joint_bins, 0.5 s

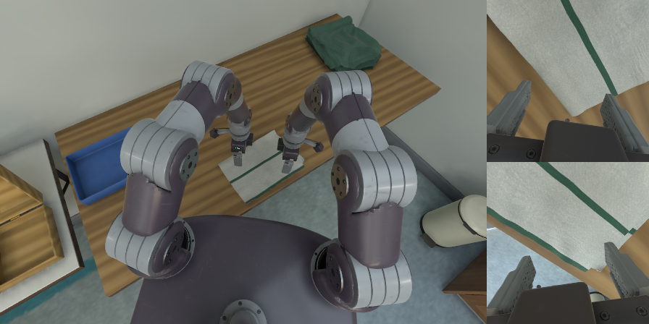R joints -14 49 29 82 -1 20 -76, 459 -94 84, 0 0 -100, 100 -1 0, 92. L joints -14 45 37 74 0 23 -76, 464 86 85, 0 0 -100, -100 1 0, 92. Torso joints 821. Base. Head 8 62. Camera 7 9 878, 46 7 -88, 14 -99 0

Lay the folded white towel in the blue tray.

117 116 137 144 126 114 210 249 124 146 113 105 129 147 62 251 128 128 128 128 128 128
